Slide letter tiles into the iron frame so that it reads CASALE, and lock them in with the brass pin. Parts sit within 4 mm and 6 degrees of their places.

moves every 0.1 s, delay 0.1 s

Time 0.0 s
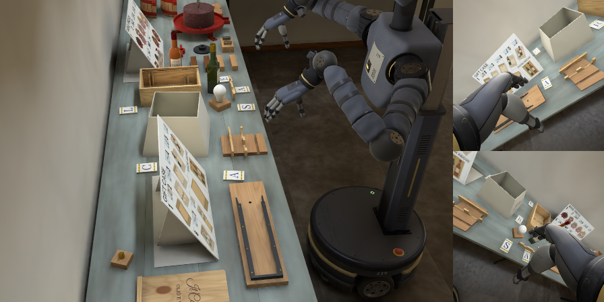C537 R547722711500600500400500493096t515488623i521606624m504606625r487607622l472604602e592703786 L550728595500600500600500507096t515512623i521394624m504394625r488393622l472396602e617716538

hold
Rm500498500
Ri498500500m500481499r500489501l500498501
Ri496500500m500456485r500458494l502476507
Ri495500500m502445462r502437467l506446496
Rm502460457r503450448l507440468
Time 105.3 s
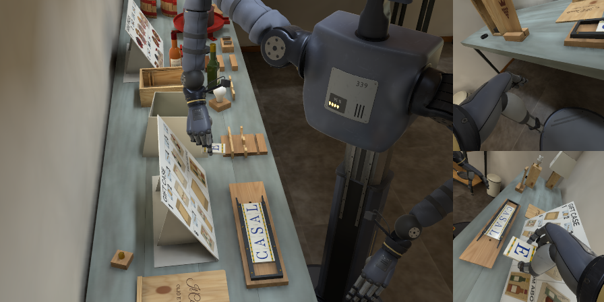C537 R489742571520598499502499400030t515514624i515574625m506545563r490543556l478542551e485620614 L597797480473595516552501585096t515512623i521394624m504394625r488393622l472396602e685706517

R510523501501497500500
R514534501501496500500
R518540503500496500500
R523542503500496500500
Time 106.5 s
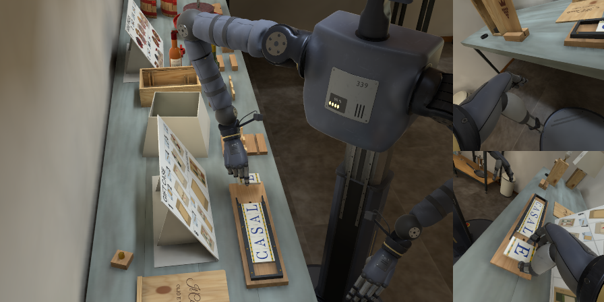C537 R519775572520598502511499401030t515514624i515574625m506545563r490543556l478542551e475657610 L597797480473595516552501585096t515512623i521394624m504394625r488393622l472396602e685706517

R504501499
hold
hold
R497509498
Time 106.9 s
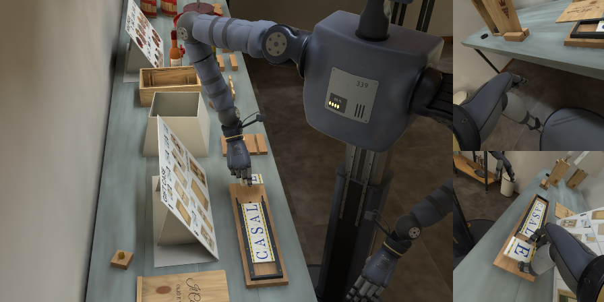C537 R520776572520598501511499401030t515514624i515574625m506545563r490543556l478542551e475658610 L597797480473595516552501585096t515512623i521394624m504394625r488393622l472396602e685706517

R494518495500499501500
R495520496
R497518498
R499514499
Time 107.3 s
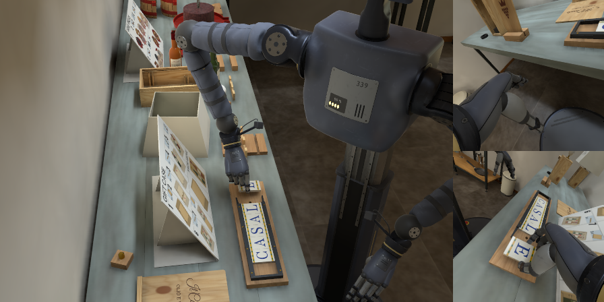C537 R518784570520598502512499401030t515514624i515574625m506545563r490543556l478542551e474666606 L597797480473595516552501585096t515512623i521394624m504394625r488393622l472396602e685706517

R500509500
R501504500
R500502500t501512499i501488498
R500500500t500504500i500496500
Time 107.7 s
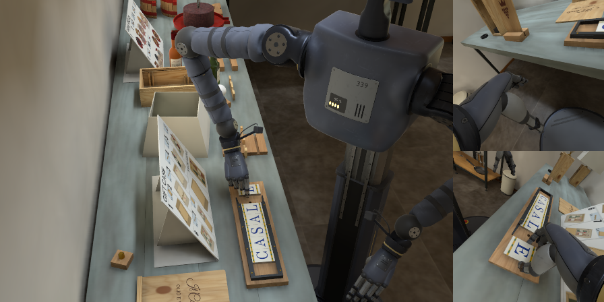C537 R518787570519598502512499401030t515514624i515574625m506545563r490543556l478542551e474668605 L597797480473595516552501585096t515512623i521394624m504394625r488393622l472396602e685706517

R500498500t500499500i500501500
Rt500498500i500502500
Rt500497500i500503500
Rt500496500i500504500
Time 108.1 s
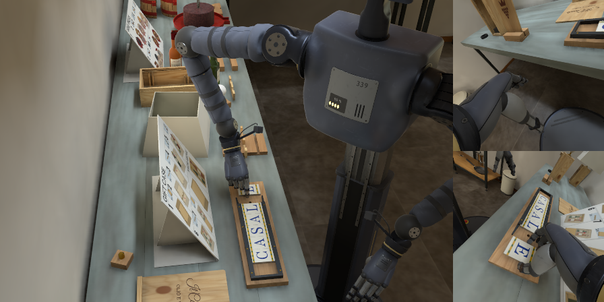C537 R518786570519598502512499401035t515511624i515577626m506545563r490543556l478542551e474668605 L597797480473595516552501585096t515512623i521394624m504394625r488393622l472396602e685706517

Rt500495500i500508500m500499505r500500503l500499504
Rt500498500m500499506r500499504l500499503
Rm500500506r500498507l501498506
Rm500500506r500499504
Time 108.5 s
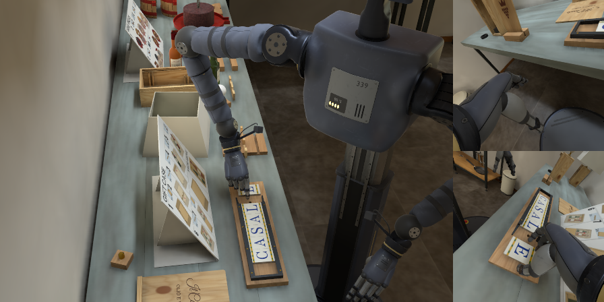C537 R518786570519598502512499401041t515508624i515584626m506544568r490541560l478540555e474668605 L597797480473595516552501585096t515512623i521394624m504394625r488393622l472396602e685706517

R501500501497500500500m500500505r500501503l500500503
R503499502494500499500m500500504r500500502l500500502
R505498502492500499500m500500502
R505498500491500499500
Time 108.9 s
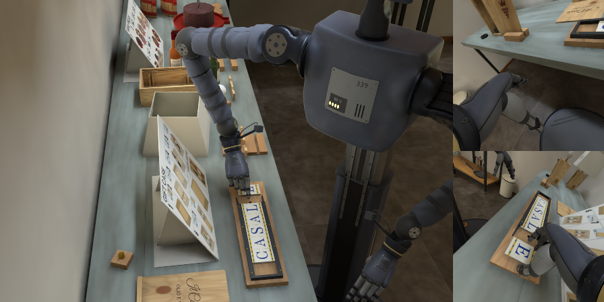C537 R520786570520598492512490401041t515508624i515584626m506544574r490541564l478539559e474669605 L597797480473595516552501585096t515512623i521394624m504394625r488393622l472396602e685706517

R505499494492500499500r500499501
R505499487494500499500l500500501
R505500478r500499501
R504501472t501506501r500500501
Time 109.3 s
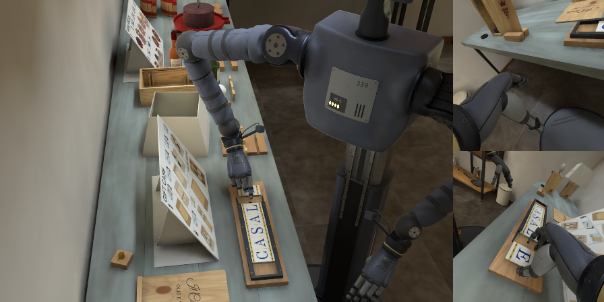C537 R522785564521597486512483402047t514502624i515584626m506544574r490540565l478539560e474672604 L597797480473595516552501585096t515512623i521394624m504394625r488393622l472396602e685706517

R503501470t501507501
R504501470
R504501470t500508500
R503501469t501513500
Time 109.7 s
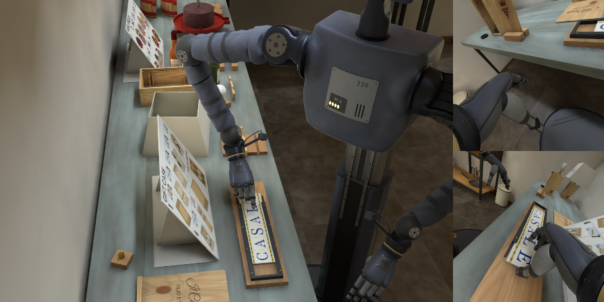C537 R523785554521597487512484402048t515501624i515584626m506544574r490540566l478539560e474674602 L597797480473595516552501585096t515512623i521394624m504394625r488393622l472396602e685706517

R502501474t501515500
R502501481t500516500
R502501489t500513499
R501500495
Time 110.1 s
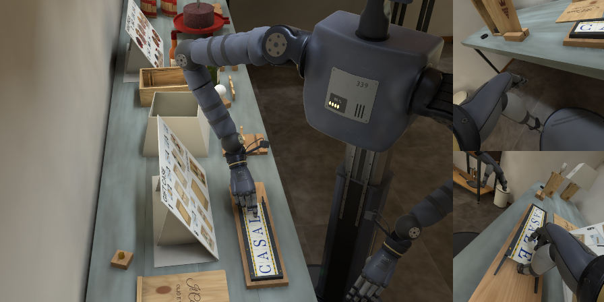C537 R524785546521597486512483402040t515509624i515584626m506544574r490540566l478539560e473676600 L597797480473595516552501585096t515512623i521394624m504394625r488393622l472396602e685707517

R500500496
hold
hold
Rt500509500
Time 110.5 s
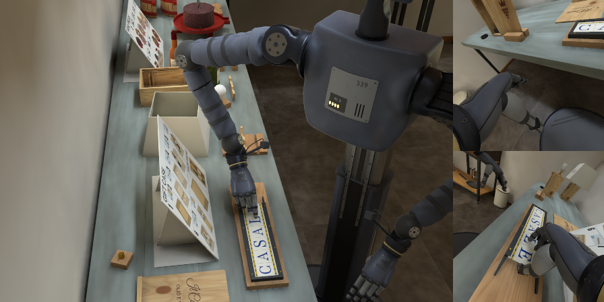C537 R524785546521597486512483402040t515509624i515584626m506544574r490540566l478539560e473677600 L597797480473595516552501585096t515512623i521394624m504394625r488393622l472396602e685706517

hold
hold
hold
R500488498t499508500
R500477498t499507500
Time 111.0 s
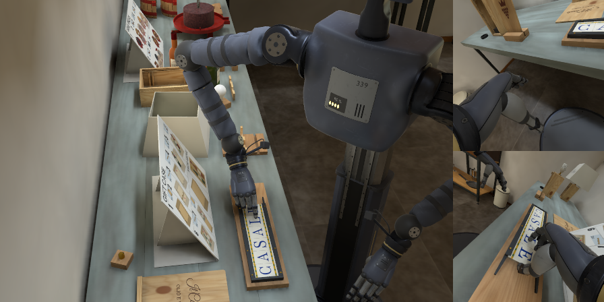C537 R524783545521597485512483402036t515513624i515584626m506544574r490540566l478539560e473675600 L597797480473595516552501585096t515512623i521394624m504394625r488393622l472396602e685707517

R500476499t500502500
R500482501t500494500
R500490501t500493500
Rt500494500
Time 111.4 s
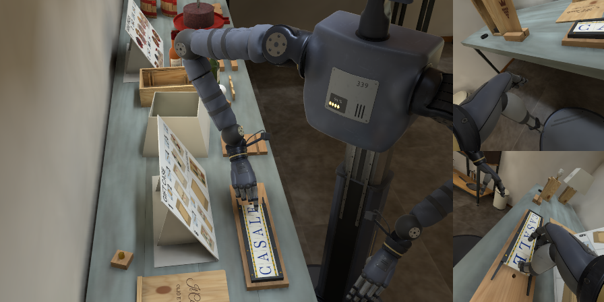C537 R524775545521597485512483402038t515511624i515584626m506544574r490540566l478539560e473669604 L597797480473595516552501585096t515512623i521394624m504394625r488393622l472396602e685706517

hold
hold
hold
Rt500497500i501504500m500500504
Rt500491501i504511501m499505523
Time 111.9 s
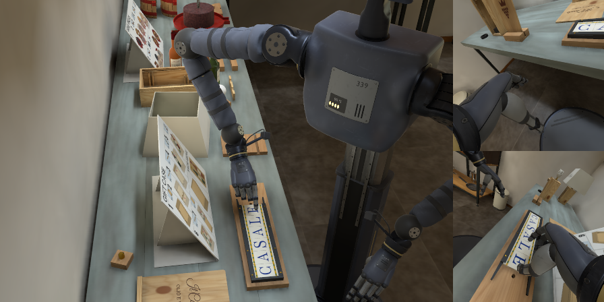C537 R524775545521597485512482402043t515508624i515587626m506543577r490540566l478539560e473669604 L597797480473595516552501585096t515512623i521394624m504394625r488393622l472396602e685706517

Rt500484500i505514500m498528544
Rt500483498i506516498m499552543
Rt500488498i506511498m500554525
Rm502533506
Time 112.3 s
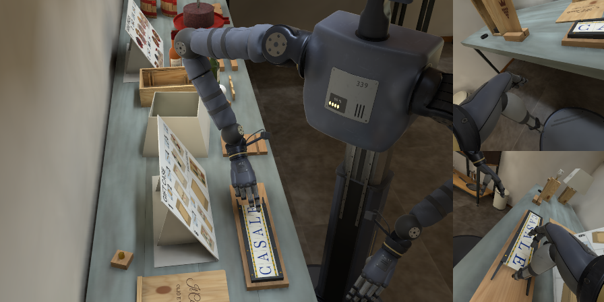C537 R524775545521597485512482402096t515489623i523606624m505597626r490540566l478539560e473669604 L597797480473595516552501585096t515512623i521394624m504394625r488393622l472396602e685706517

Rm502516500
hold
R499499499t500504501i500496501m501495500
R495496498503500501500t500512501i500488501m500488500
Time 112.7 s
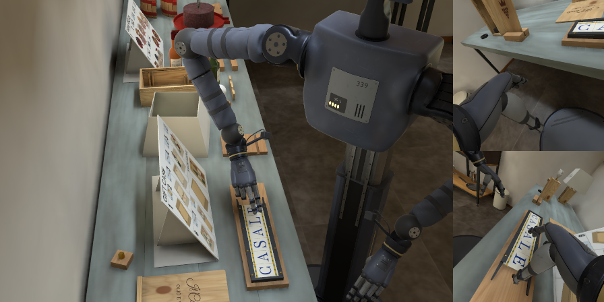C537 R523775545521597486512483402096t515490624i524603625m507601625r490540566l478539560e473669604 L597797480473595516552501585096t515512623i521394624m504394625r488393622l472396602e685706517

R489492495506499502500t500514501i500487501m500488500
R479484491507497502500t500513500i500488500m500488500
R469477487507495502500t500512500i500489500m500488500
R463472485506495503500t500513500i500489500m500488500
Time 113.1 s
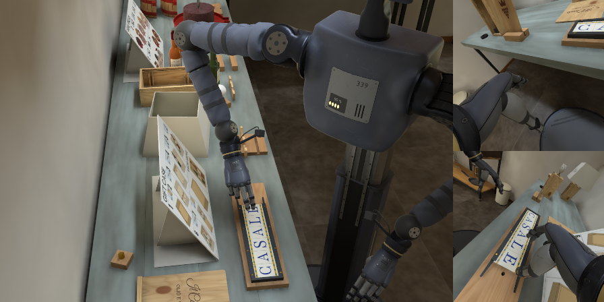C537 R514769542519598496517493402067t515506624i524588626m506587625r490540566l478539560e473660607 L597797480473595516552501585096t515512623i521394624m504394625r488393622l472396602e685706517

R463469484504495503500t500513500i500489500m500488500
R464467483503495503500t500511500i500488500m500488500
R465466482502496503500t500509500i500489500m500495500
R468465481501497502500t500502500i500495500m500495500
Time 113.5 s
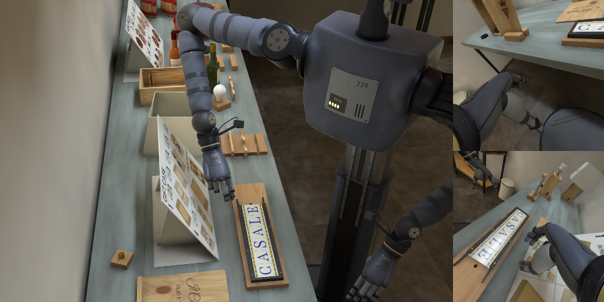C537 R496752533514599502525498403037t515521624i524572626m506573625r490540566l478539560e476651611 L597797480473595516552501585096t515512623i521394624m504394625r488393622l472396602e685706517

R470464480501497502500t500502500i500497500
R471463479500498502500i500498500
R472462479500498502500t501507499i499495499m500496499r500500498l501500498
R473461478500499502500t500502500i500499500m500498500r499500500l501500500
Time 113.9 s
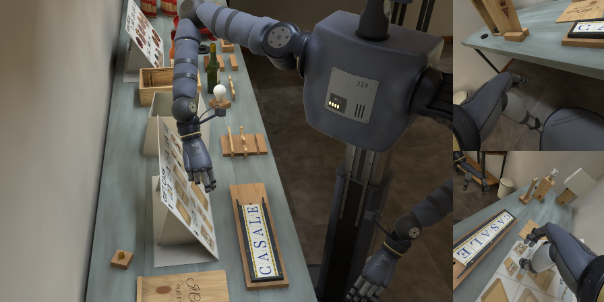C537 R483735524511599503528500404029t515525624i523568625m506569625r490540565l479539559e477648613 L597797480473595516552501585096t515512623i521394624m504394625r488393622l472396602e685706517

R474461478500499502500i500501500m500501500r500500501
R473463478499499502500m500502500r500500501l500500501
R470465477499500502500
R465470477499501502500
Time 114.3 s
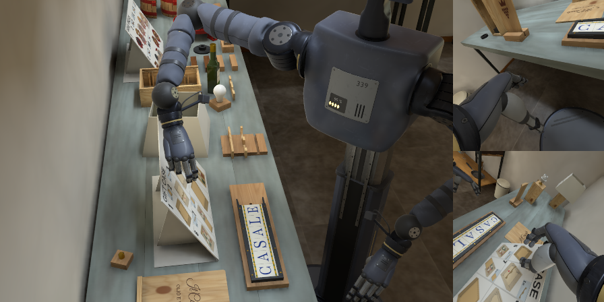C537 R472721515508600502529500404032t515524624i524570625m506571625r490540566l479539560e475649610 L597797480473595516552501585096t515512623i521394624m504394625r488393622l472396602e685706517

R461478477499501503500
R457490478500502503500
R454501479500502502500
R455513481499502502500e486512474
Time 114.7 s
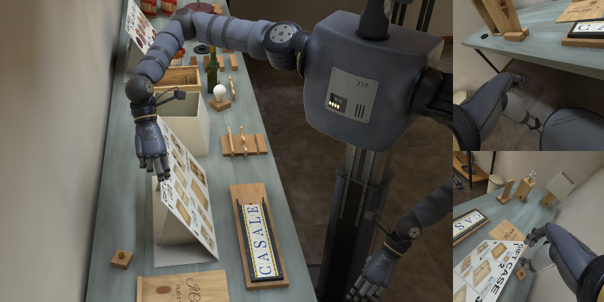C537 R453715505505600501526500404032t515524624i524570625m506571625r490540566l479539560e469655600 L597797480473595516552501585096t515512623i521394624m504394625r488393622l472396602e685706517

R457522484499502503500
R461530487500503503500
R467537489500503502500
R472542491
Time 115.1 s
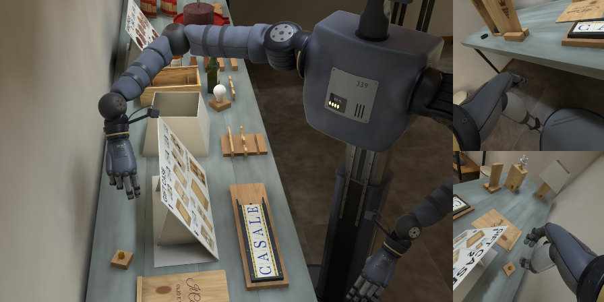C537 R434730498502600500523500403032t515524624i524570625m506571625r490540566l479539560e464662588 L597797480473595516552501585096t515512623i521394624m504394625r488393622l472396602e685706517

R476546493499501502500
R482549495
R486550497500501501500
R490550498500501501500e502523477
